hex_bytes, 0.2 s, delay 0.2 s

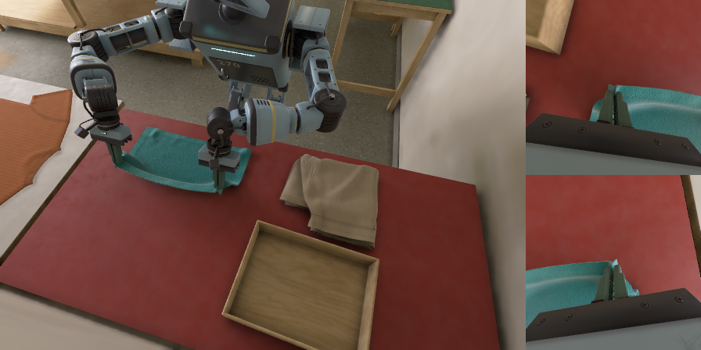R -484 737 519, -10 92 -37, -96 0 27, 4. L -138 737 422, -11 92 -37, -96 0 28, 4. Base. Camera 833, 0 85 53, 100 0 0

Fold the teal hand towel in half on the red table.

78E80075C806877804FFF7948027538058907E9FFF800800800
